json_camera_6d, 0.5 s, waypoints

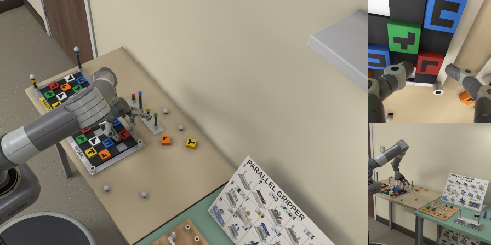R -255 40 1759, 18 71 68, 71 -57 41, 49, tips 0 -37 176, 30 120 161, 0 35 178, -30 120 160. Base. Camera 1476, 5 -61 -79
{"arm": {"position": [-0.255, 0.040, 1.759], "rotation": [-0.680, -0.407, 0.610, 0.711, -0.569, 0.413], "gripper": 0.049, "thumb": [0.000, -0.037, 0.176], "index": [0.030, 0.120, 0.161], "middle": [0.000, 0.035, 0.178], "ring": [-0.030, 0.120, 0.160]}, "base": [0.000, 0.000, 0.000]}

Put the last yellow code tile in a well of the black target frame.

{"arm": {"position": [-0.253, 0.014, 1.726], "rotation": [-0.686, -0.440, 0.580, 0.713, -0.567, 0.413], "gripper": 0.050, "thumb": [0.000, -0.038, 0.176], "index": [0.030, 0.124, 0.157], "middle": [0.000, 0.036, 0.178], "ring": [-0.030, 0.124, 0.158]}, "base": [0.000, 0.000, 0.000]}
